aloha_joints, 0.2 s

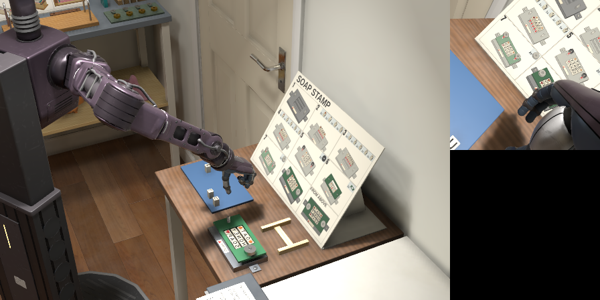R joints 64 129 -107 113 79 -14 15, 178 -539 86, -1 1 -100, 92 -40 -2, 39, tips 12 13 104, 20 65 105, 5 65 105, -8 33 56, -18 32 50. Torso joints 716. Base. Camera -953 -1270 1140, 68 46 -57, 55 -84 -3
[1.122, 2.257, -1.873, 1.978, 1.386, -0.239, 0.269, 0.48, 0.012, 0.013, 0.104, 0.020, 0.065, 0.105, 0.005, 0.065, 0.105, -0.008, 0.033, 0.056, -0.018, 0.032, 0.050, 0.716, 0.000, 0.000, 0.000]

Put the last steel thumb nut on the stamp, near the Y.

[1.329, 2.217, -1.901, 2.112, 0.998, -0.473, 0.642, 0.49, 0.013, 0.013, 0.105, 0.020, 0.066, 0.105, 0.005, 0.066, 0.105, -0.008, 0.033, 0.056, -0.017, 0.033, 0.050, 0.716, 0.000, 0.000, 0.000]
